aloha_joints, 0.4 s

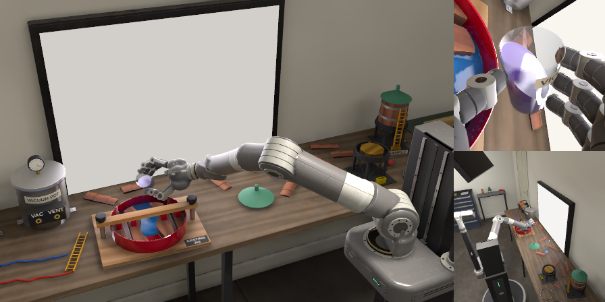R joints 22 58 -46 90 -22 -50 111, 617 -650 134, 72 -59 -38, -17 -67 73, 49, tips 0 -37 176, 30 35 178, 0 35 178, -30 32 177. Torso joints 680. Base. Camera 1022 939 1226, -35 -78 -51, -91 41 1
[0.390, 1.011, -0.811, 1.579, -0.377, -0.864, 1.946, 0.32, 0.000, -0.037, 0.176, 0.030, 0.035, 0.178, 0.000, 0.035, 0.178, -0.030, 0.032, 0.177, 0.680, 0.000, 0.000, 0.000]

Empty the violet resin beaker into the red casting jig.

[0.335, 1.061, -0.890, 1.586, -0.308, -0.890, 1.812, 0.22, 0.000, -0.027, 0.174, 0.030, 0.030, 0.178, 0.000, 0.029, 0.177, -0.030, 0.029, 0.177, 0.680, 0.000, 0.000, 0.000]
